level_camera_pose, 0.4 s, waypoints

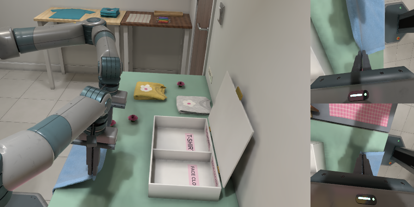R -172 637 601, -11 99 1, -99 -11 4, 4. L -164 638 814, -11 99 1, -99 -11 4, 4. Base. Camera 723, 2 54 84, 100 -4 0
R457659400489599501401489504004 L459659453489599501401489504004 B500500500

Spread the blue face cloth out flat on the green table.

R472667400484599501401484504000 L475667453484599501401484505000
